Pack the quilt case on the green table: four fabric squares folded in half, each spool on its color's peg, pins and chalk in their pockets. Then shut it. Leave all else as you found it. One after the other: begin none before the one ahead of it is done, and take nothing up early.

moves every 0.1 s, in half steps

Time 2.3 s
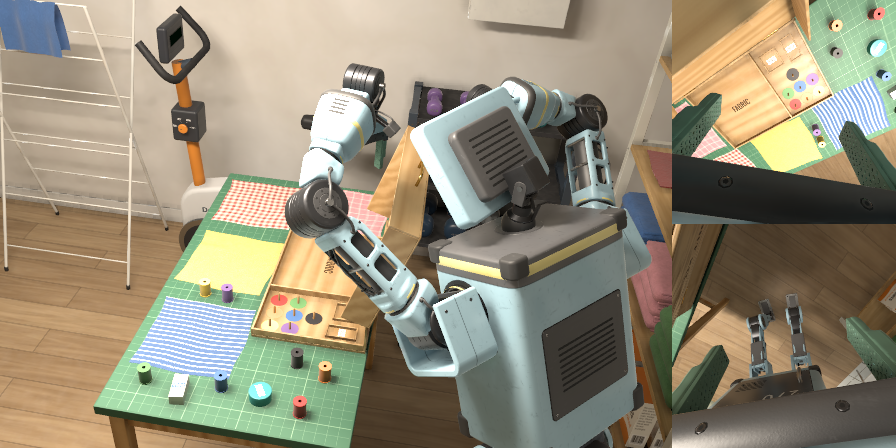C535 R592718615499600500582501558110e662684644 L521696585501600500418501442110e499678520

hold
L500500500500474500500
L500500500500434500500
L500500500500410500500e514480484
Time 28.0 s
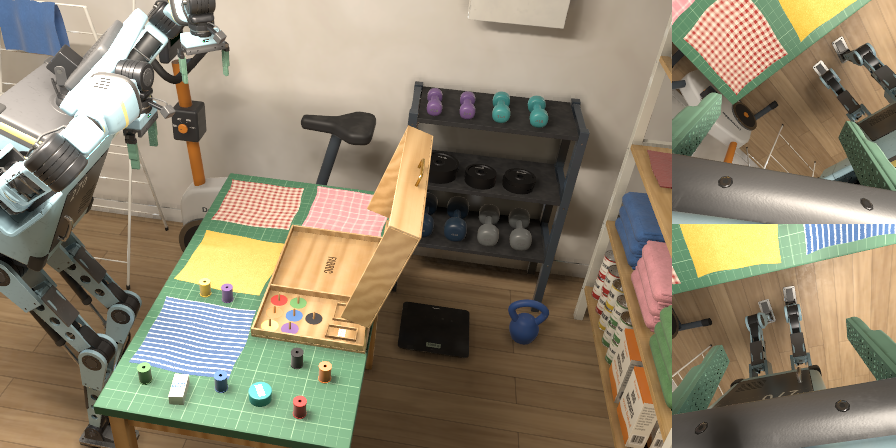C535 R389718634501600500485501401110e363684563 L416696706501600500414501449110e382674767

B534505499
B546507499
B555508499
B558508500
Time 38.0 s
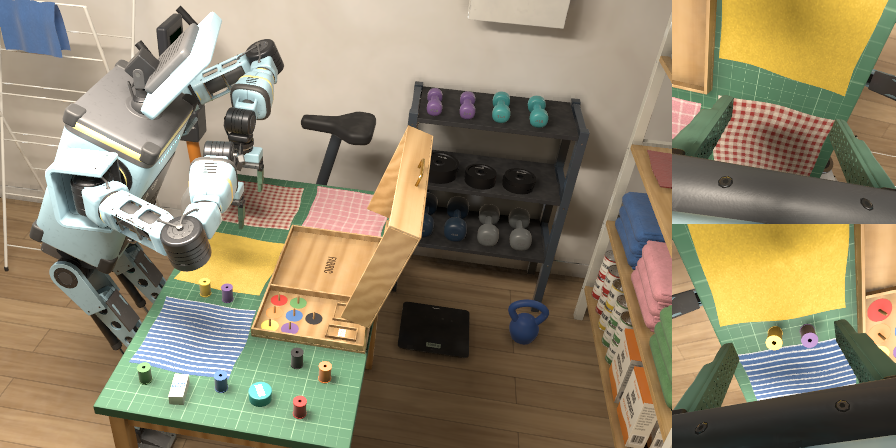C535 R435772634500600500599500484084e427731558 L443772681499600500401499516084e454700755

R490580494500502500488 L498580487499504498488e520534472
R490580494500504500500 L497580488500504500500e519534471
R490580494500504500487 L497580490500504500487e518538469
R490582494501504502500 L496580491
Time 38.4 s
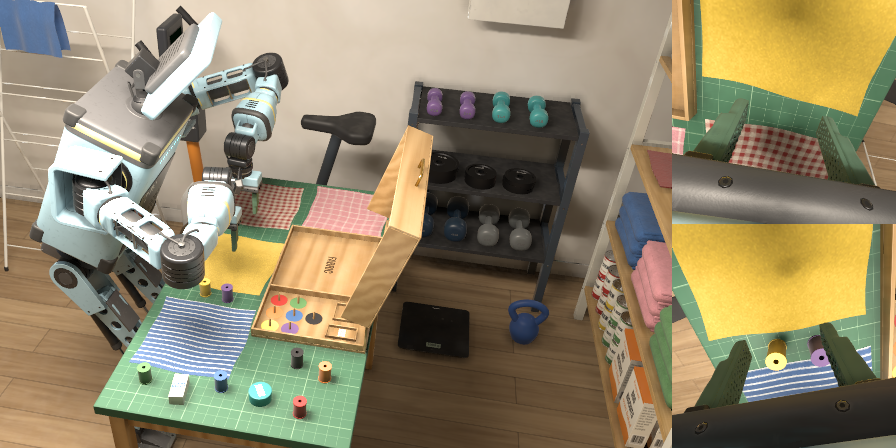C535 R433790632500600500598500482059e424742556 L442790678500600500402500519059e459709749

R492580493502504499487 L497578488499502498487
R492580493502504499500 L497582488499504498500
R491574495500504500500 L497574490
R494546496 L497546495500502500500
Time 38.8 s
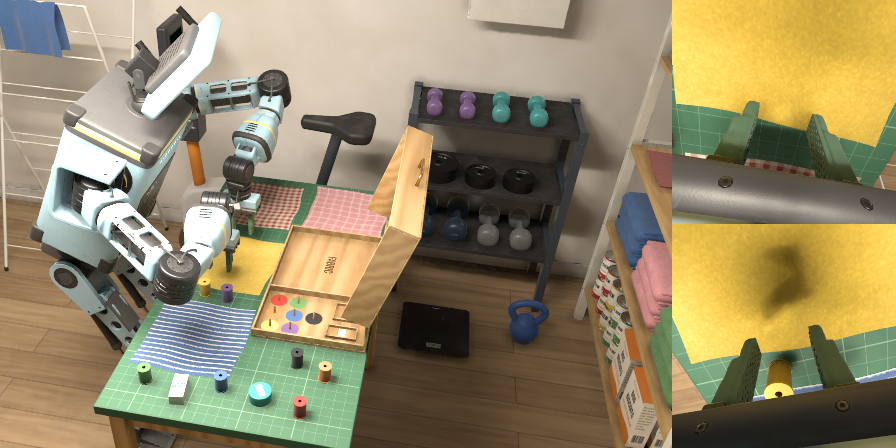C535 R431808631500600500598500479046e420752554 L441808676501600500402501521046e462720743

R499514498
R500500500 L500500500
hold
R500502500 L500504500
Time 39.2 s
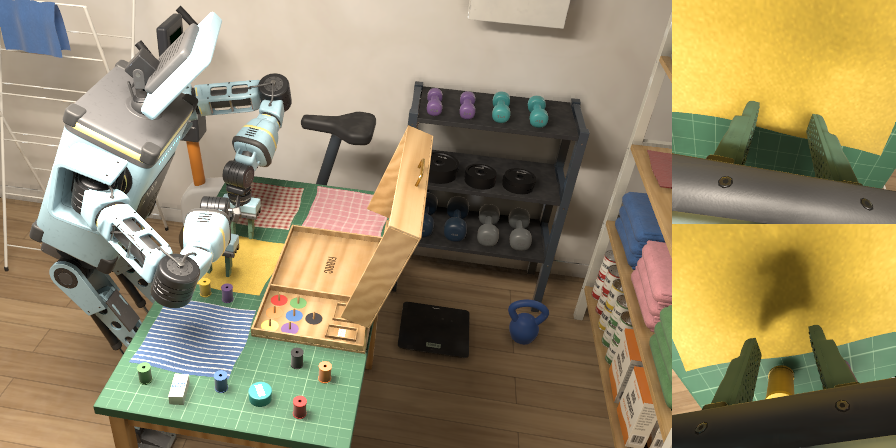C535 R431810631500600500598500478046e420753554 L441810675501600500402501521046e462721742

R496520502 L500520500
R491538504 L498538501e504520489
R493532504 L498532501
R496518502 L500518500
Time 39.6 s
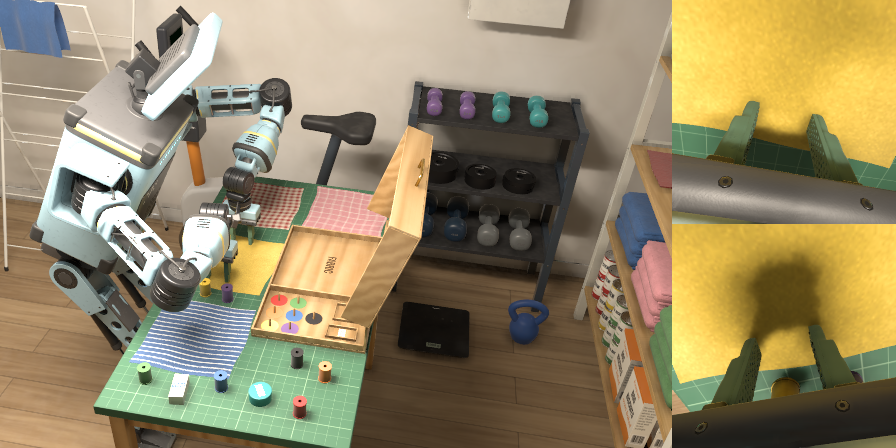C535 R430816631500600500598500478046e419757555 L441816676500600500402500521046e463725740

R500510500 L502510499
R500510500e500498500 L500510500
R500508500 L500506500
hold
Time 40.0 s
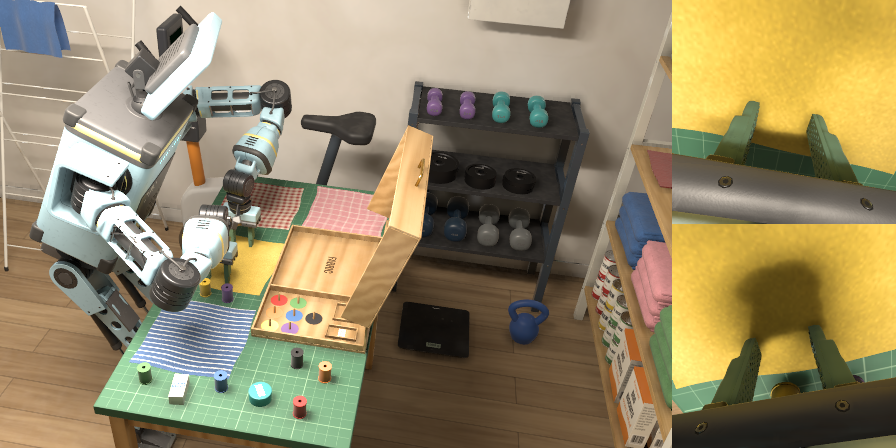C535 R430817631500600500598500478046e419757555 L441817676501600500402501521045e463726740

hold
R500500500
R502494499
R508492498
R513496498
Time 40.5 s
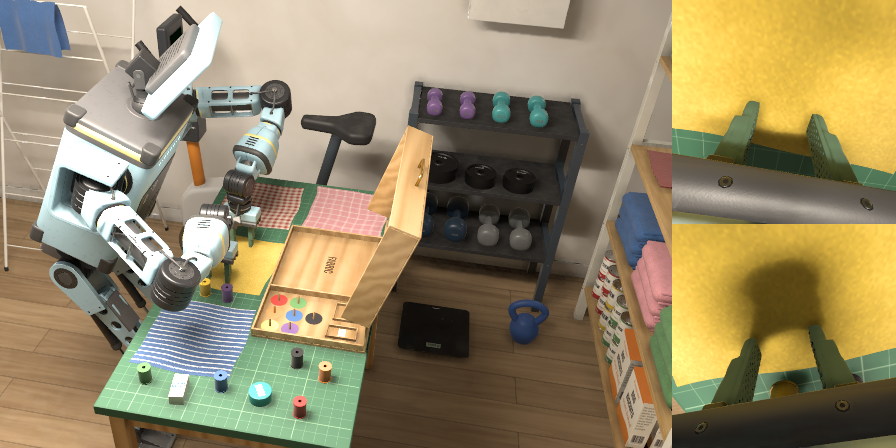C535 R430816631500600500598500478046e419756555 L441817676500600500402500521046e463726740

R508506498
R504512498
hold
R500506500
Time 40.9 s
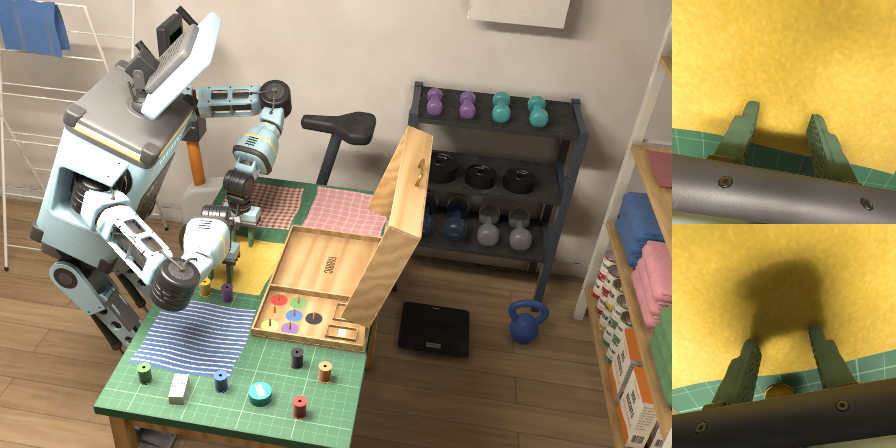C535 R431817631500600500598500479046e419757555 L441817676500600500402500521045e463726740

hold
hold
R500506500501500502490 L500504500500500500491
hold
hold
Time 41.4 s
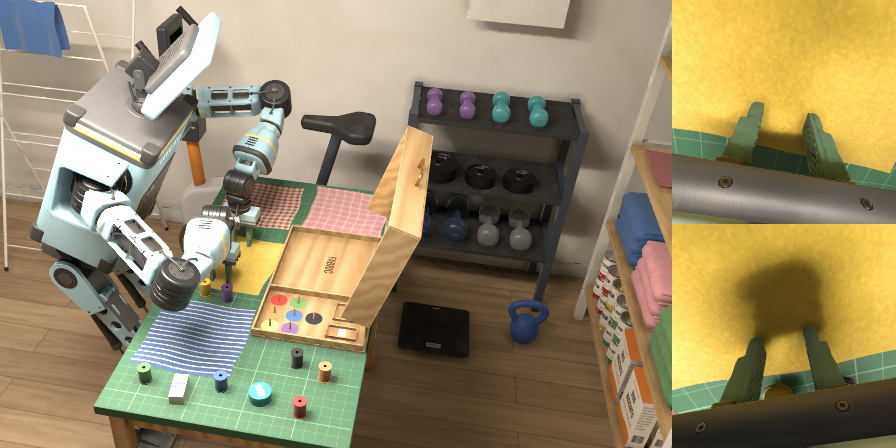C535 R432817631500600500598500478036e419757555 L440817676500600500402500521037e463726740

hold
R497506499501500502490 L504502500499500498490
R497506499501500502490
hold
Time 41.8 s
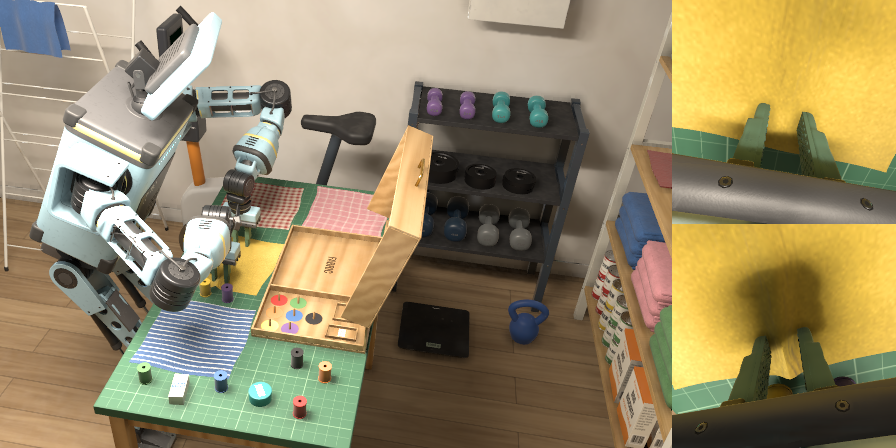C535 R432817631501600500598499478026e419757554 L440817676500600500402500522027e463726740

hold
R497506499501500502490 L504502498501500497490
R497506499501500502490
hold
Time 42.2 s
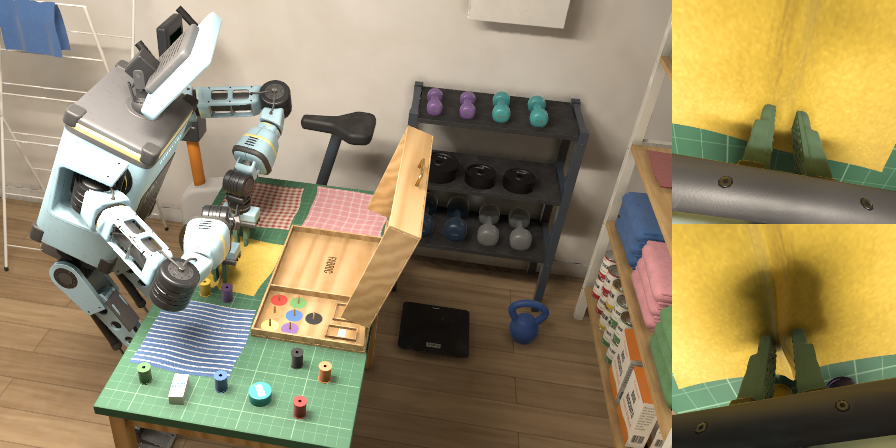C535 R432817631501600500598500478017e419757554 L440817675500600500402500522017e463726740

hold
R497506499499500503493 L503502501500498500491
hold
L503502501499500498503
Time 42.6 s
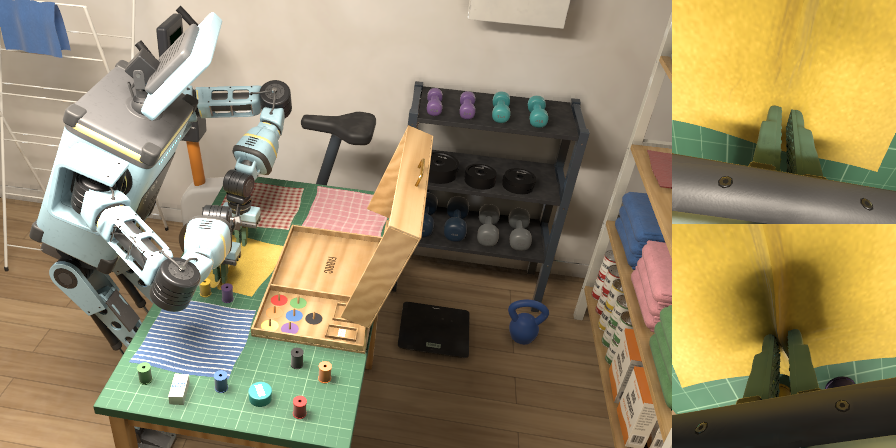C535 R432817631500600500598500478010e419756555 L440817675500600500402500521007e463726740

R496506502500500500497
hold
R496506500501500502505 L502502499500500500497
hold
